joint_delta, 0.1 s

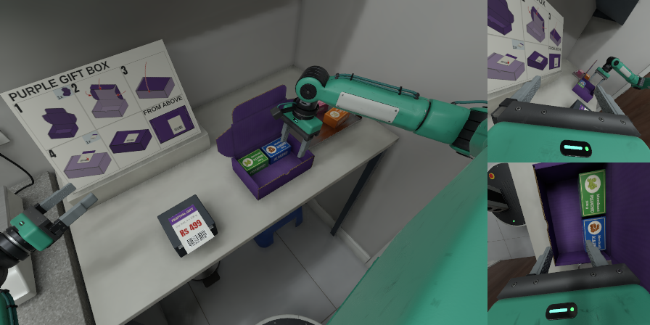R joints 7 55 -15 106 63 -89 119, 476 -418 1008, 3 16 -99, 99 -13 1, 67. L joints 24 20 -16 81 -74 65 -56, 657 113 1124, 25 -97 -7, -89 -25 38, 110. Torso joints 875. Base. Camera 170 35 1616, 47 -39 -79, -68 -73 -4

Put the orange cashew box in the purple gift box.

R486553506481500509459500 L501500500501500500501500 T499 B500500500
